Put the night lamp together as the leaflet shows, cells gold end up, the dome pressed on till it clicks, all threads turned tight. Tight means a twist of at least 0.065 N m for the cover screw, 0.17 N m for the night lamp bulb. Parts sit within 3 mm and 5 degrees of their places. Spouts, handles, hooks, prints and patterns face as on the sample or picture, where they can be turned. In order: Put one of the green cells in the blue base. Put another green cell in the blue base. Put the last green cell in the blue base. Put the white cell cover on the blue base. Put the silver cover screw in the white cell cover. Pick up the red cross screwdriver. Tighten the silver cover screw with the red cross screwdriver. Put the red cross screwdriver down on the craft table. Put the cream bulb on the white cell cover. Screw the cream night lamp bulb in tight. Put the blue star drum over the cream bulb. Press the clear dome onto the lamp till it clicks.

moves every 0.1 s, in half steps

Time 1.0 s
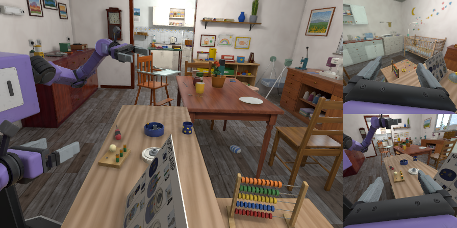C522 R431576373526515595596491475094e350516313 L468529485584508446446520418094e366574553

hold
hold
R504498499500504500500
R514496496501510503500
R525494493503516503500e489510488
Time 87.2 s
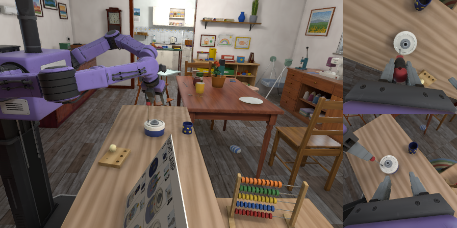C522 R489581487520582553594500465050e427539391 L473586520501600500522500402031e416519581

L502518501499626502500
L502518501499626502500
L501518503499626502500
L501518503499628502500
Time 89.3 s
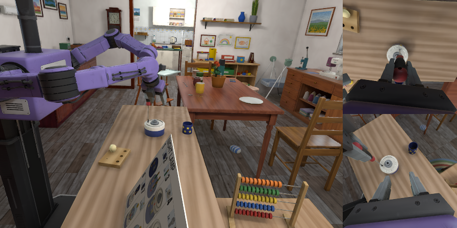C522 R489581487520582553594500465050e427539391 L473586520500600501510499600031e416517580

L499504502
L499492502499494502500
L499490502499456502500
L500490500500414500500
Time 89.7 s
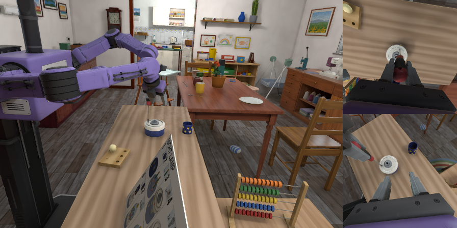C522 R490581487520582553594500465050e427539391 L473586521499600500494500600031e415517580

L499494497501384498500
L501496498501376498500
L500498500500374500500
L502500501498376499500
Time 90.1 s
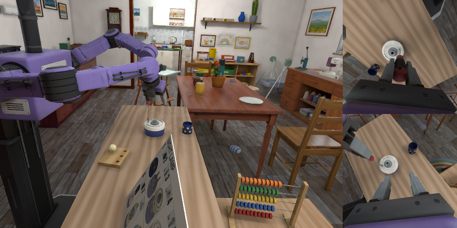C522 R489581487520582553594500465050e427539391 L473585520500600500425500567031e415517580

L500500500498374499500
L500500500500374500500
L500500500500374500500
L500500500500374500500
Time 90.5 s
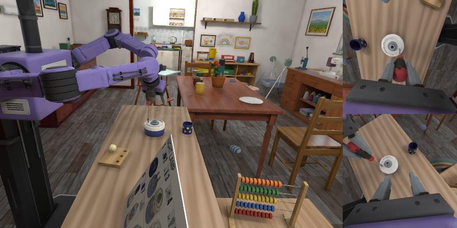C522 R489581487520582553594500465050e427539391 L473585520500600500400500493031e415517580

L500500500500374500500
L500500500500374500500
L500498500500374500500
L500498500500374500500
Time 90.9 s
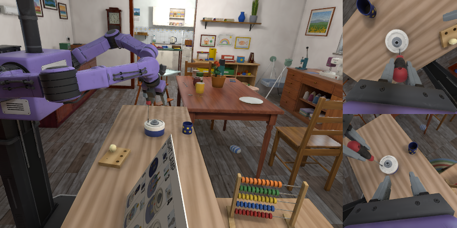C522 R489581487520582553594500465050e427539391 L473585520500600500436500423031e415518580

L499498502500374500500
L499500502502374501500
L499500502502374501500
L500500500500374500500
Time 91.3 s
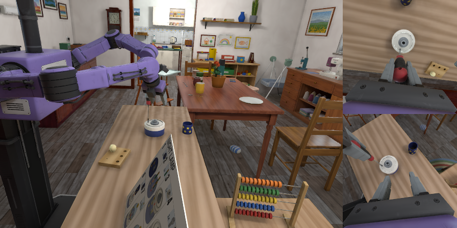C522 R489581487520582553594500465050e427539391 L473585521500600500510500401031e415518580

L500500500500374500500
L498500499500374500500
L498498499500374500500
L498498499500374500500
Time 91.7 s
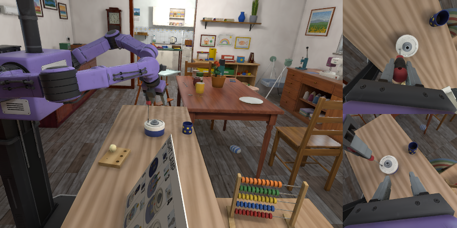C522 R489581487520582553594500465050e427539391 L473585521500600500579500438031e415518581

L498498499500374500500
L498500499500382500500
L500500500500418500500
hold
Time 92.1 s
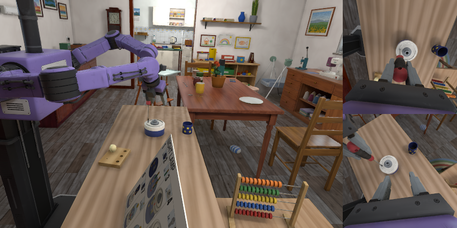C522 R489581487520582553594500465050e427539391 L473585521500600500600500495031e415519581

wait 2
L498498499500500500500
hold
L498500499
L500514500500502500500
L500524500500512500500
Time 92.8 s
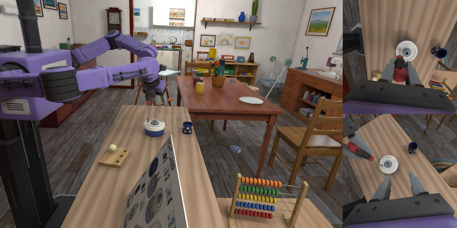C522 R489581487520582553594500465050e427539391 L473586520500600500600500500031e416519581

L500522500500548500500
L500518500500588500500
L502518501500616500500
L502518501499624502500
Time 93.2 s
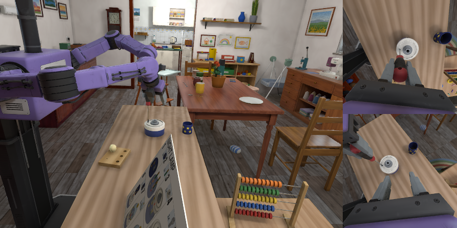C522 R489581487520582553594500465050e427539391 L473586520501600500590499456031e416519581

L502518501499626502500
L502518501499626502500
L502518501499628502500
L502518501499628502500
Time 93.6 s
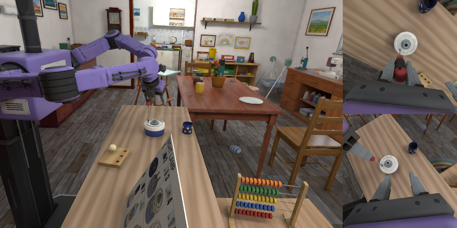C522 R489581487520582553594500465050e427539391 L473586520500600500532500405031e416519580

L501518503499628502500
L501518503499626502500
L501518503499626502500
L502518501499626502500
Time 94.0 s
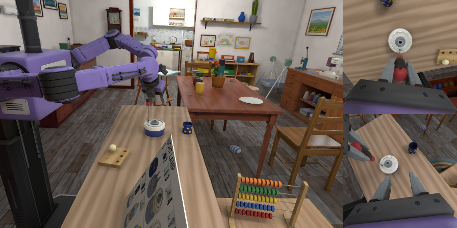C522 R489581487520582553594500465050e427539391 L473587520500600500463500407031e416518580

L502518501499626502500
L502518501499628502500
L499518502499628502500
L499518502499628502500
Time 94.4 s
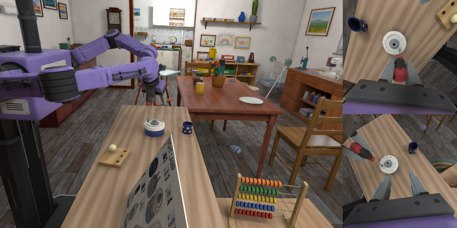C522 R489581487520582553594500465050e427539391 L473587520500600501408500462031e416518580

L499518502499626502500
L501518503499626502500
L501520503499626502500
L501520503499628502500
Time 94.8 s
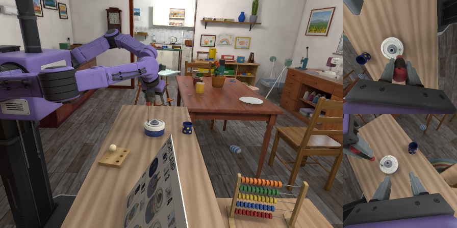C522 R489581487520582553594500465050e427539391 L473587520501600500412500548031e416518580

L501520503499628502500
L501520503499626502500
L501520503499626502500
L499520502499620502500
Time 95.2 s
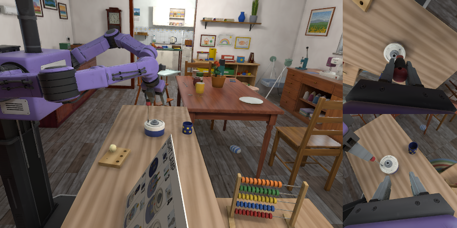C522 R489581487520582553594500465050e427539391 L473587520501600500473500596031e415518580

L500520500499584502500
hold
hold
hold
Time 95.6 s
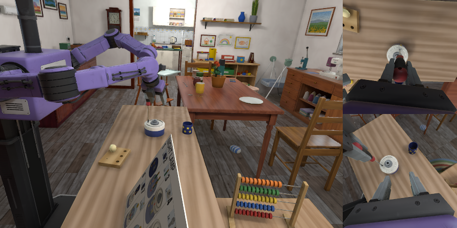C522 R489581487520582553594500465050e427539391 L472587520501600501509499600031e415517580

hold
L501506503
L501494503499494502500
L502490501499456502500
L500490500500414500500
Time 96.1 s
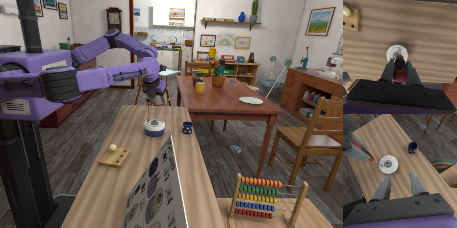C522 R490581487520582553594500465050e427539391 L473586520500600500501500600031e415517580

L496494499500384500500
L498498499500376500500
L500500500500374500500
L502500501500374500500
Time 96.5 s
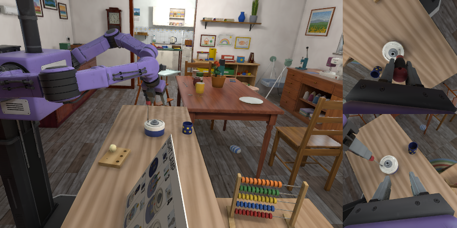C522 R489581487520582553594500465050e427539391 L473585520500600500432500574031e415517580

L500500500500374500500
L500498500501374498500
L500498500501374498500
L501498498500374500500
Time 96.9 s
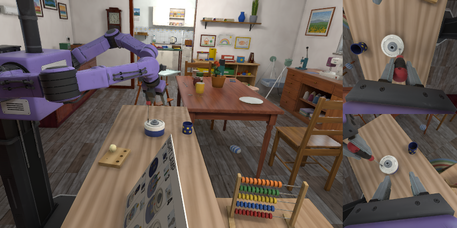C522 R489581487520582553594500465050e427539391 L473585520500600500400500503031e415517580

L500500500500374500500
L500500500500376500500
L500500500500376500500
L500500500500374500500
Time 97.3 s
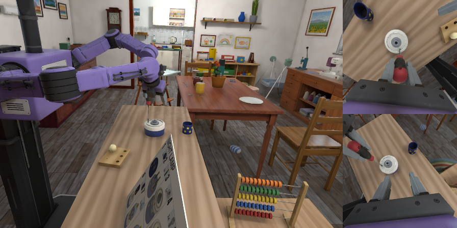C522 R489581487520582553594500465050e427539391 L473585520500600500428500430031e415518580

L500500500500374500500
L499500502501374498500
L499500502501374498500
L499498502500374500500
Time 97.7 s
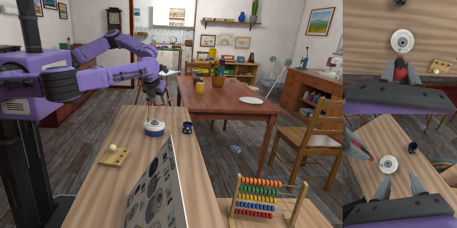C522 R489581487520582553594500465050e427539391 L473586521500600500500500400031e415518581

L498498499500374500500
L498500499500374500500
L498500499500374500500
L500500500500374500500
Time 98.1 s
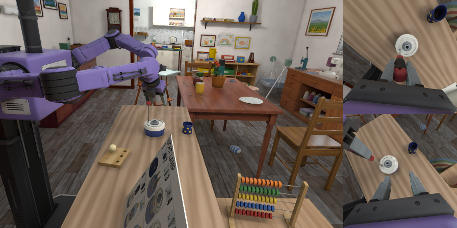C522 R489581487520582553594500465050e427539391 L473586521501600500572500431031e415518581

L498498499499374502500
L498498499500380500500
L498498499500418500500
L500500500500460500500
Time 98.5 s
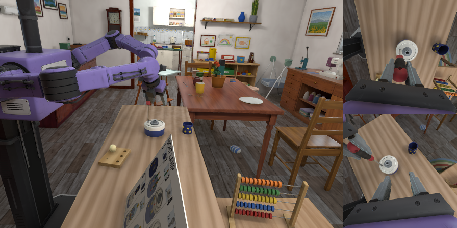C522 R489581487520582553594500465050e427539391 L473585521500600500600500491031e415519581

hold
hold
hold
L498512499500502500500
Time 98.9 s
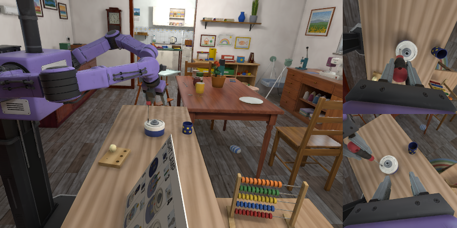C522 R489581487520582553594500465050e427539391 L473586521500600500600500500031e416519581

L498524499500512500500
L500524500500548500500
L500520500500588500500
L502520501499616502500
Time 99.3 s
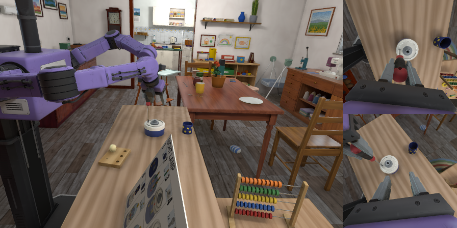C522 R489581487520582553594500465050e427539391 L472587520501600500594499466031e416519581

L504520501499626502500
L501520503499628502500
L501520503499628502500
L501520503499626502500
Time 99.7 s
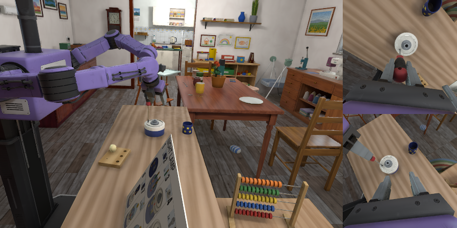C522 R489581487520582553594500465050e427539391 L473587520501600500541500409031e416519581

L502520501499626502500
L502520501499626502500
L502520501499628502500
L502520501499628502500
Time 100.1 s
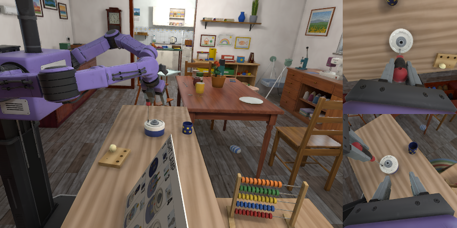C522 R489581487520582553594500465050e427539391 L473587520501600500463501407031e416518580

L501520503499628502500
L501520503499626502500
L501520503499626502500
L499520502499626502500
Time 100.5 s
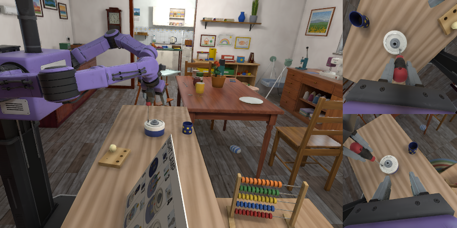C522 R489581487520582553594500465050e427539391 L473587520501600500408501461031e416518580

L500520500499628502500
L500520500499628502500
L501520503499628502500
L501520503499628502500
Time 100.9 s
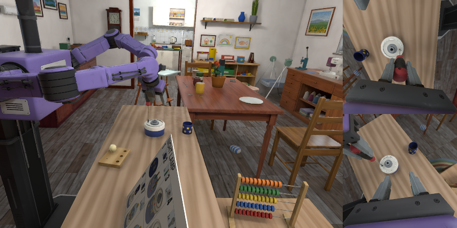C522 R489581487520582553594500465050e427539391 L473587520501600500408500539031e416518580

L501520503499626502500
L501520503499626502500
L501520503499628502500
L501520503499628502500
